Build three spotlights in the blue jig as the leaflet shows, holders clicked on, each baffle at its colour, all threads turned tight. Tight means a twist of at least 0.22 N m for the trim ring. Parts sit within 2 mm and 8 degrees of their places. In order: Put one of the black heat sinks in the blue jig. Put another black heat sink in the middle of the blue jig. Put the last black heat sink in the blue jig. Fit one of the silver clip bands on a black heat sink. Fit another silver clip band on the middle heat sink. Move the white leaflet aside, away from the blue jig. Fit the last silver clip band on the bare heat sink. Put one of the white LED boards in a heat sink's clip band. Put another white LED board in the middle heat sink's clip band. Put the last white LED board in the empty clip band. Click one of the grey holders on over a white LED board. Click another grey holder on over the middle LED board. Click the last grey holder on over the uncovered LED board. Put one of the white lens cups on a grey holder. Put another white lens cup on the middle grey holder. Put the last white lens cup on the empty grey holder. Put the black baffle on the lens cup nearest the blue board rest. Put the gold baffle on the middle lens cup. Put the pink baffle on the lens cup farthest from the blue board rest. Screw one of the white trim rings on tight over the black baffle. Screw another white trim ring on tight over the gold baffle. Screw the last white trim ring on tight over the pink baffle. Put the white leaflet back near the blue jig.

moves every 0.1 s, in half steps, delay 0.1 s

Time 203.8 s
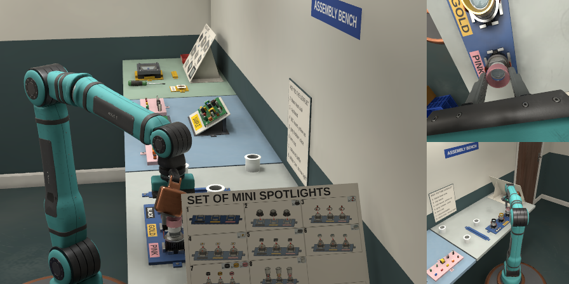C519 R467690641500600500599500514042

R498512502
hold
hold
hold
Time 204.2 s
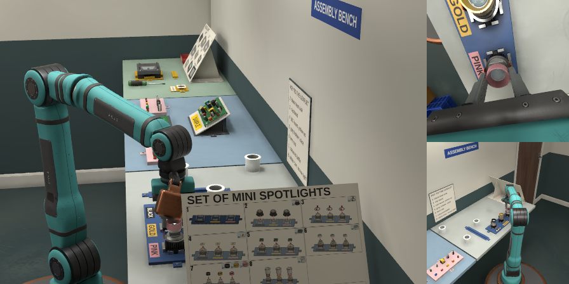C519 R467692641500600500599500514042

hold
hold
R498500502500500500511
hold
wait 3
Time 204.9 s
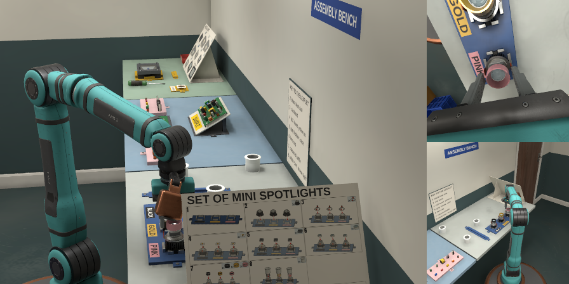C519 R467693641500600500599500514053

hold
hold
hold
R498496502
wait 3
R498482502
R499464506
R505450523500492500500
R512448546500482500500
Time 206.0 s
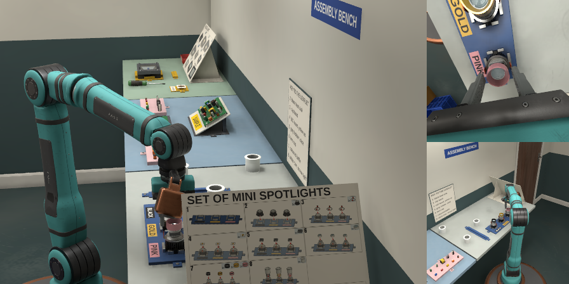C519 R467689642500600500599500514053

R525460577500462500500
R532476601500442500523
R538492614500424498500
R536504616501414498500
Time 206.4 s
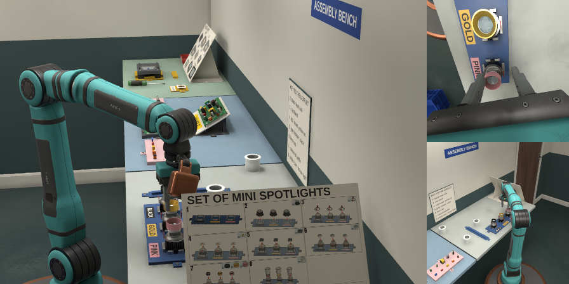C519 R472683655499600500593501538069

R535510610501410498500
R533512606501408498500
R532514600503408500500
R531516597503408500500
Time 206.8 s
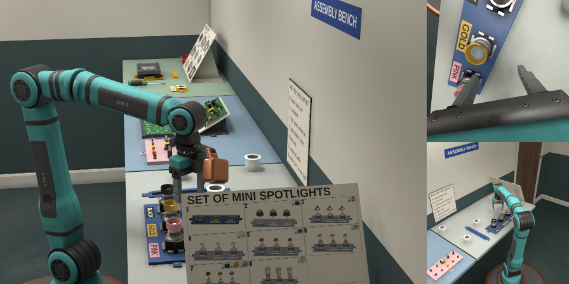C519 R478685673500600499560501580076

R531516596502410499500
R532518598502410499500
R532518599502408499500
R533520602502408500500
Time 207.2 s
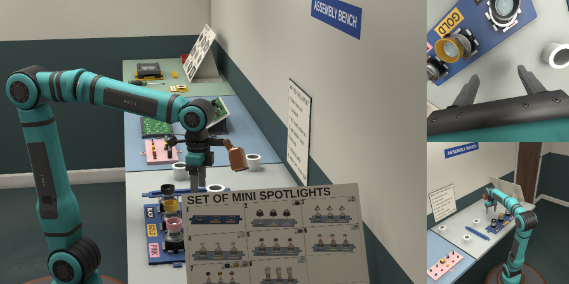C519 R484688690500600499509501600076

R536522609502410500500
R537522613502414498500
R537522611502426499500
R533518600503440499500
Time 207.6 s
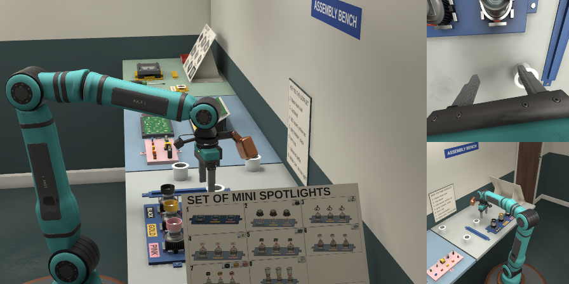C519 R490692709500600499457501590076

R526516578503462499500
R517510554
R509506529503494500500
R503502512
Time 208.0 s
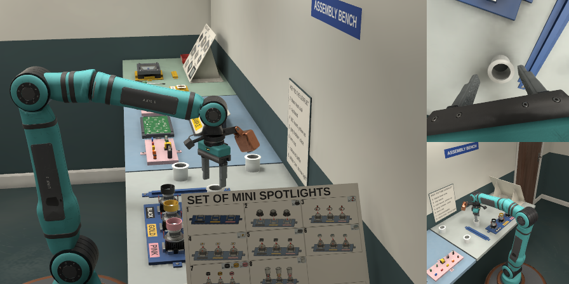C519 R495695721500600499439501579076

hold
hold
hold
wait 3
R498498499
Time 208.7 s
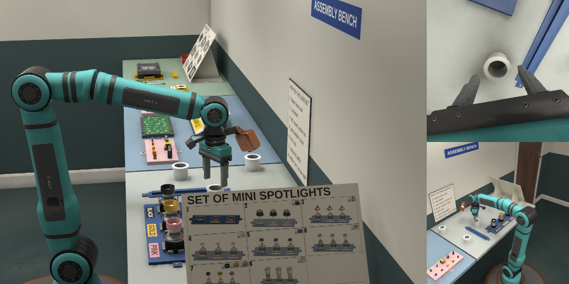C519 R495695722500600500438500579076

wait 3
R498510499
R498520499
R498530499
R497532500
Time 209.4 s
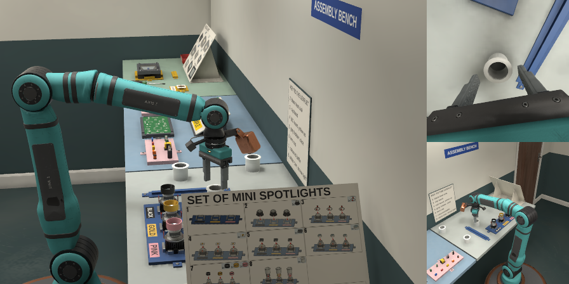C519 R495697722500600500438500579076

R497528500
R497522500
hold
hold
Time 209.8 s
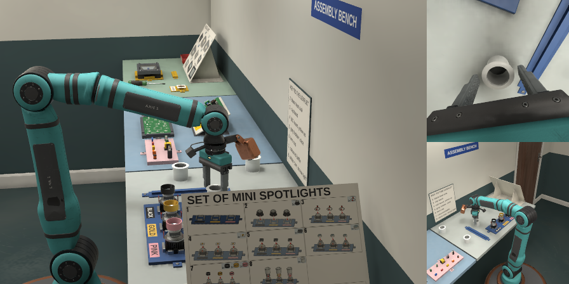C519 R495703722500600500438500579076

hold
R497498500500500500475
hold
hold
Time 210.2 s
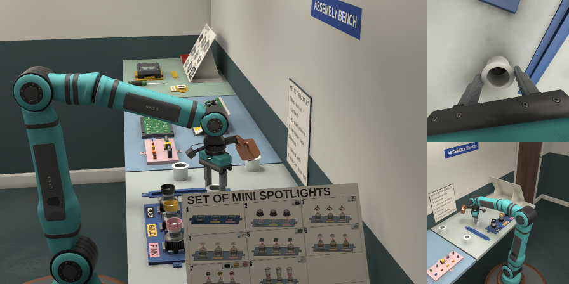C519 R495703722500600500438500579059

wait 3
R500480500
R498456499500496500500
R489422494498478499500
R477396487500454500500
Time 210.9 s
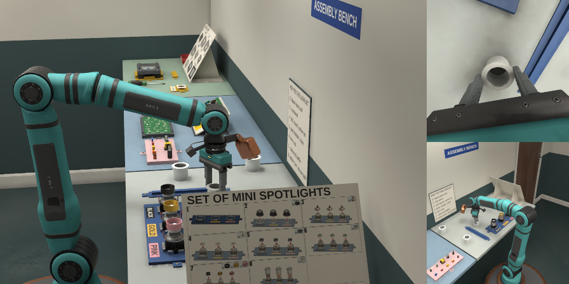C519 R495700722500600500438500579059

R455390475500432500500
R436398462500418500500
R417418451500410500500
R405436446498406501500
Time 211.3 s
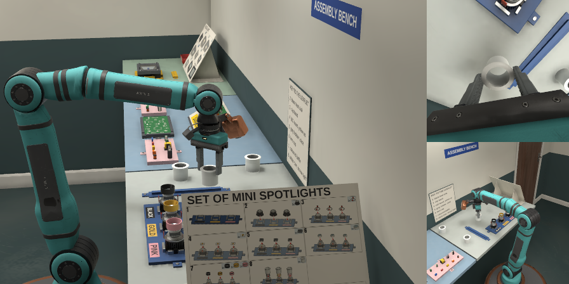C519 R489683718501600500415500552059

R397454440498406501500
R394466438499410502500
R396484438498420502500
R405502445498436502500
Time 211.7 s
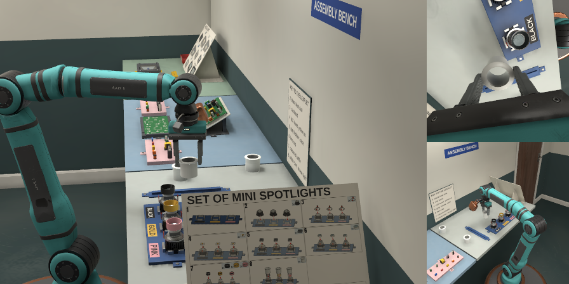C519 R470673707501600500400501492059

R431520458498458502500
R458528476500476502500
R483522488
R493512496
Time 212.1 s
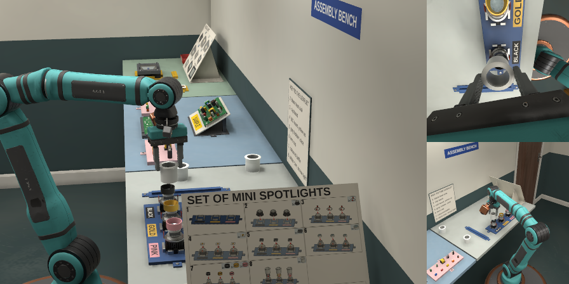C519 R460675701500600500405500468059

hold
hold
hold
R498502499
R498506499
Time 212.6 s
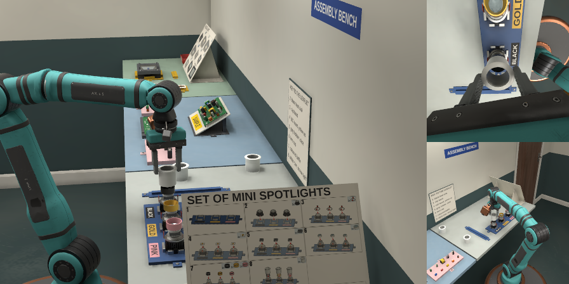C519 R459677701500600500406500467059

R498510499
R498510499
R498512499
R498516499
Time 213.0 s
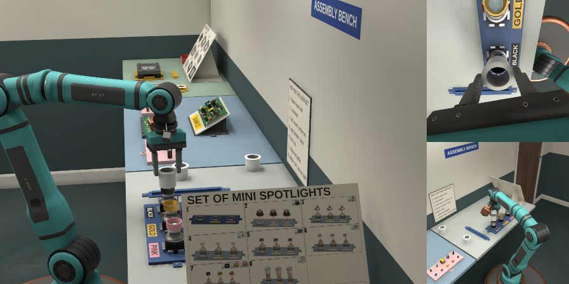C519 R459679700500600500406500467059

R498522499
R498528499
R498530499
R498532499
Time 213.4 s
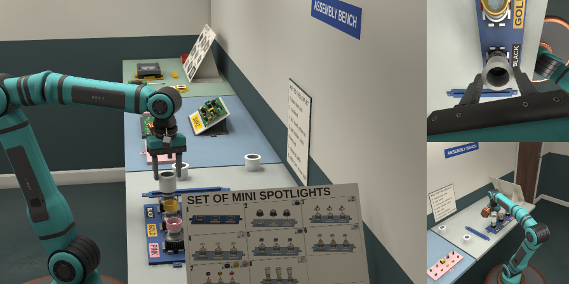C519 R459683700500600500406500467059

R498528499
R498526499
R497522501
R498516499
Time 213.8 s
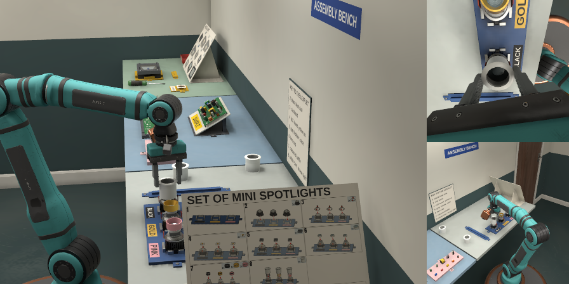C519 R459688700500600500406500467059

R498508499
R498504499
hold
hold
R498502499500544500500
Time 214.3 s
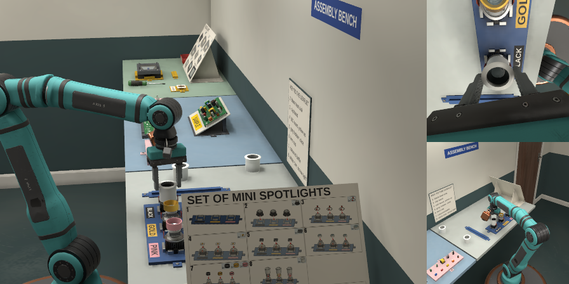C519 R459690700500600500406500467059

R498502499500586500500
R498502499500618500500
R498502500500628500500
R498502500500630498500
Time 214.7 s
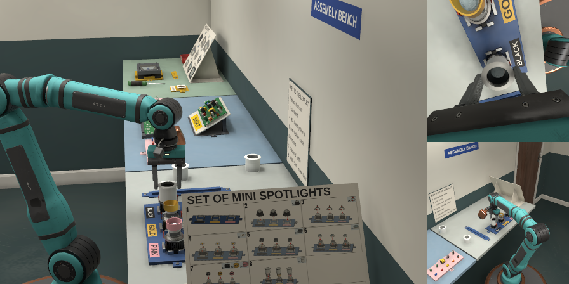C519 R459690700500600500401500516059

R498502501499630498500
R498502501500630500500
R499502498500630500500
R499500499500630500500
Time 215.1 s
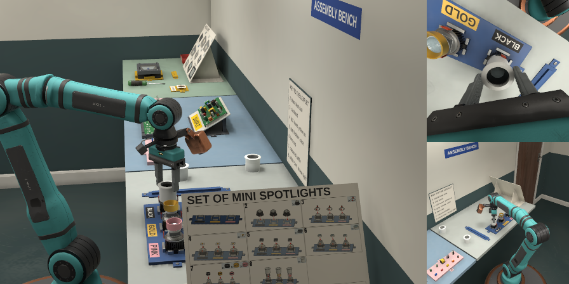C519 R459690700500600500441500581059

R498500499500632500500
R498500499500632500500
R498500500498630500500
R498500500498630500500
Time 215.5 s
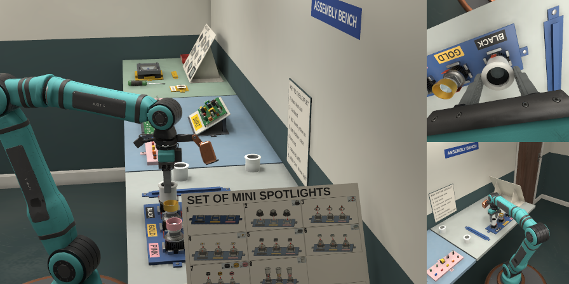C519 R459690700500600501516499599059

R498500501498628501500
R497500499500630500500
R497500500500630500500
R497500500500630500500
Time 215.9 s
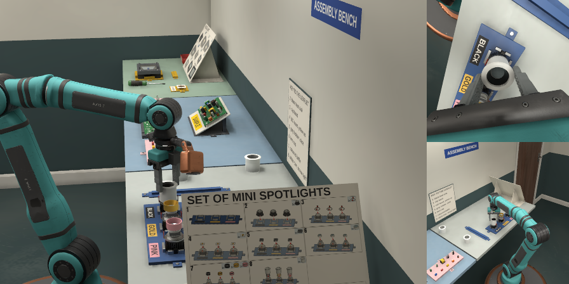C519 R459690700501600500581499559059

R498500499499628502500
R498500499501628503500
R498500500502628502500
R498500500500630502500
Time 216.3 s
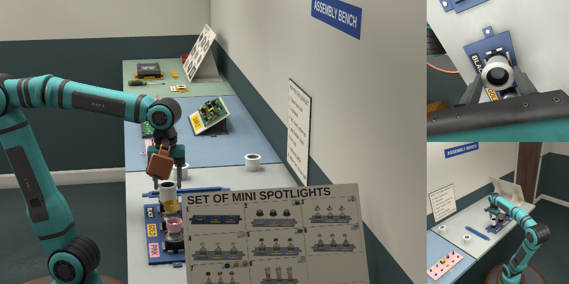C519 R459690700501600500600499495059

R498500500500630502500
R497500499501630502500
R497500500500628500500
R497500500500628500500
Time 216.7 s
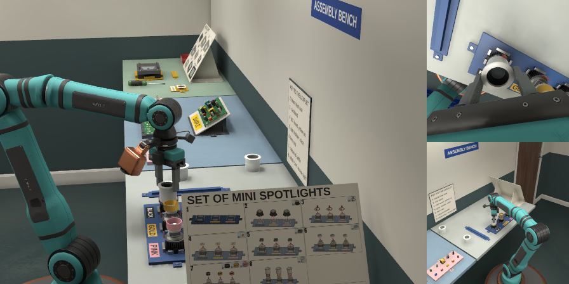C519 R459690700500600500567500426059

R498500499502622501500
R498500499502586501500
R498500500502546500500
hold
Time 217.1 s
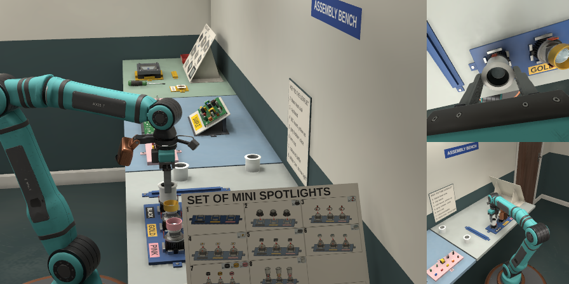C519 R459690700500600500503500400059

hold
hold
hold
R498500500500498500511
hold
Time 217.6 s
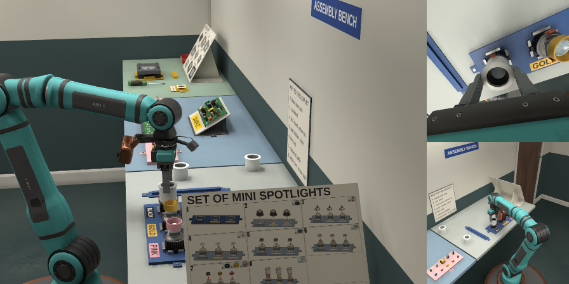C519 R459690700500600500496500400059

hold
hold
R500498500500476500500
R500498500500432500500
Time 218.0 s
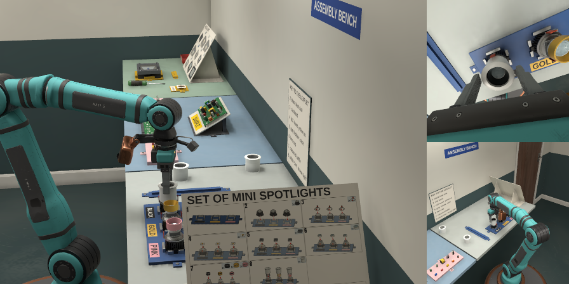C519 R459691701500600500498500400070

R500498500500392500500
R498498500500370500500
R498498499500364500500
R498498499500364500500
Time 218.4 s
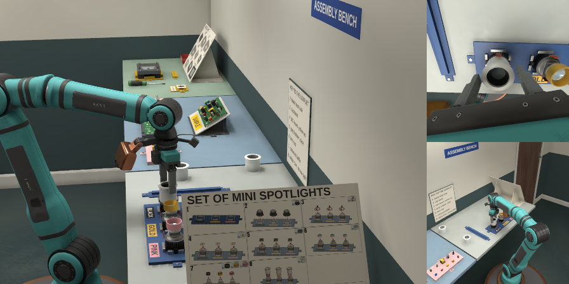C519 R459691701500600500548500412070

R498498499500364500500
R497498500499364498500
R497498499499362498500
R498498500500362498500
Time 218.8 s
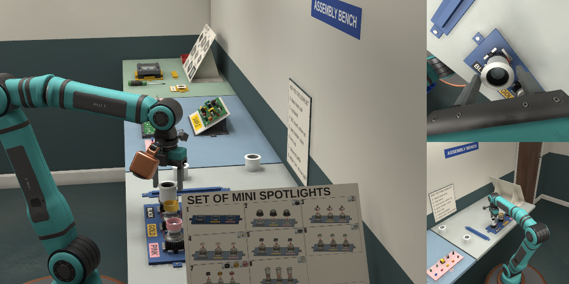C519 R459691700500600500599500485070

R498498500500362500500
R498498500500364500500
R498498499501364498500
R498498499501364498500
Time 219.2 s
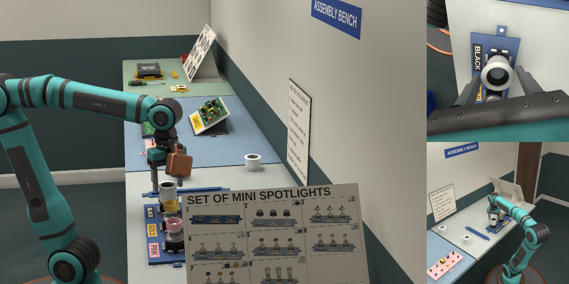C519 R459691701499600500577501563070

R499498499501364499500
R497498499500364500500
R498498501500362500500
R498498500500362498500
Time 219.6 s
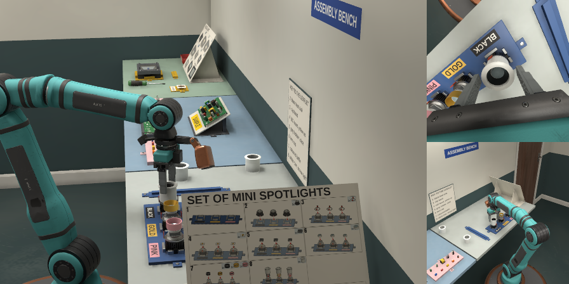C519 R459691700500600500516500599070

R498498500502364498500
R498498499502364501500
R498498499500364500500
R498498499500362500500
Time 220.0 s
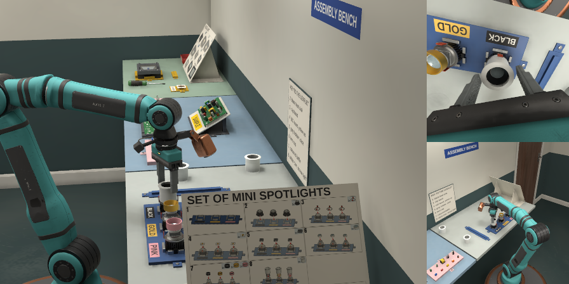C519 R459690701500600500438500579070

R499498498500362500500
R499500498500364500500
R500500500500364500500
R498498500500364502500
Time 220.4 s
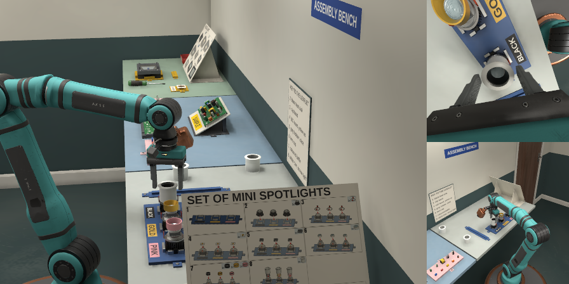C519 R459691700501600500400501497070

R498498500500364502500
R498498499499364502500
R498498499500388500500
R499498499500432500500
